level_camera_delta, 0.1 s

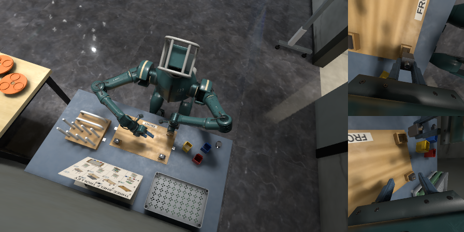R -53 1179 375, 68 70 -22, 67 -71 -21, 64. L 108 1212 443, 0 100 3, 30 -3 95, 27. Base. Camera 1949, 9 91 41, 99 -10 0

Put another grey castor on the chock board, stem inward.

R500500500 L501509498510499503474
